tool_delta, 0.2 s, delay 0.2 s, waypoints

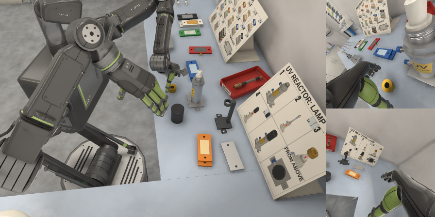R -56 521 440, 0 100 0, 97 0 -25, 96, tips 15 -12 123, 21 106 124, 4 106 125, -13 107 122, -28 104 102. L 43 883 861, 0 100 -1, -44 -1 -90, 96, tips 15 12 123, 24 -106 124, 7 -106 125, -10 -40 66, -21 -39 59. Base. Camera 937, 0 78 62, 100 0 0

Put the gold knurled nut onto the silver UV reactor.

R499500500 L500501525500500500472t500482501i500515501m500516500r500499499l500500500 B500500500
